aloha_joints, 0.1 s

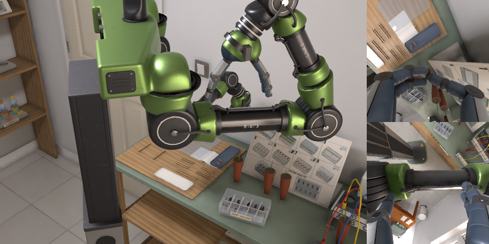R joints 4 80 131 3 109 -2, 245 -236 1645, 0 0 -100, 100 0 0, 126, tips 0 -75 146, 12 74 147, -12 74 147. L joints 32 9 105 19 -78 152, 515 453 1098, 1 1 -100, 100 5 1, 1, tips 0 9 128, 12 -9 130, -12 -8 130. Torso joints 842. Base. Camera -67 -1083 2128, 17 83 -54, 98 -21 0
[0.562, 0.159, 1.826, 0.328, -1.355, 2.661, 0.01, 0.000, 0.009, 0.128, 0.012, -0.009, 0.130, -0.012, -0.008, 0.130, 0.068, 1.396, 2.289, 0.047, 1.901, -0.036, 1.00, 0.000, -0.075, 0.146, 0.012, 0.074, 0.147, -0.012, 0.074, 0.147, 0.842, 0.000, 0.000, 0.000]

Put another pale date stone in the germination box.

[0.454, 0.088, 2.032, 0.345, -1.499, 2.684, 0.00, 0.000, 0.009, 0.128, 0.012, -0.008, 0.130, -0.012, -0.008, 0.130, 0.069, 1.397, 2.289, 0.047, 1.900, -0.038, 1.00, 0.000, -0.075, 0.146, 0.012, 0.074, 0.147, -0.012, 0.074, 0.147, 0.842, 0.000, 0.000, 0.000]
